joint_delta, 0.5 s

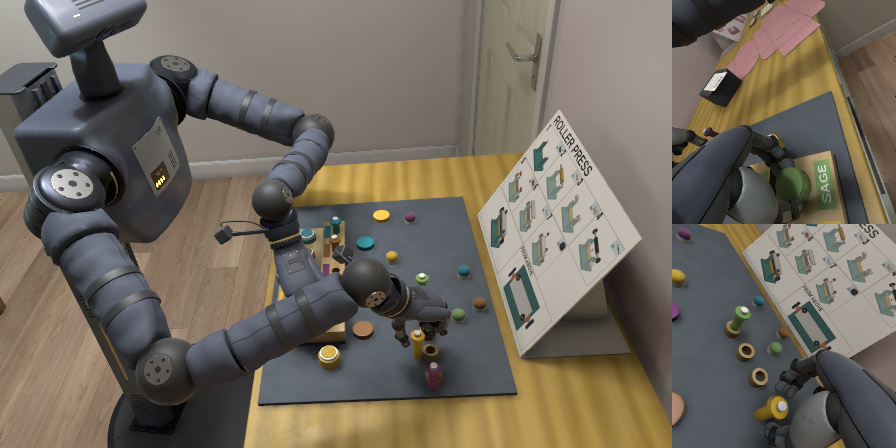R joints 53 38 -43 83 66 -70 -12, 636 -209 68, 0 0 -100, 76 65 0, 35, tips 15 22 124, 24 72 125, 6 72 125, -10 40 66, -21 39 60. L joints 67 4 -83 102 46 -71 38, 413 -172 57, 2 4 -100, -52 85 2, 31, tips 15 -23 124, 24 -69 125, 6 -70 125, -10 -42 56, -22 -42 51. Torso joints 656. Base. Camera 679 -893 848, -19 77 -61, 98 17 -9

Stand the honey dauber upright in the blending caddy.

R501499500495501500497487t500507500i500492500m500493500r500500500l500500500 L488501492491489513496485t504464486i497520494m500515495r500499500l500500500 B500500500
